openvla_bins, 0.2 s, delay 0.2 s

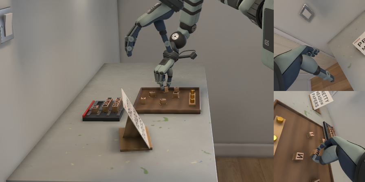R 110 -14 1815, 4 96 27, -73 21 -65, 8, tips 13 23 104, 14 50 106, 6 37 54, -8 34 49. L 31 -100 1114, 4 96 27, 100 -6 8, 81, tips 13 10 103, 18 -89 104, 3 -89 105, -11 -90 102. Base. Camera 540, -4 -96 -28

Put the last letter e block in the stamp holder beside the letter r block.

98 135 107 130 153 133 0 128 128 128 128 128 128 128 128 128 128 128 128 128 128 128 128 128 128 255 128 128 128 128 128 128 128 128 128 128 128 128 128 128 128
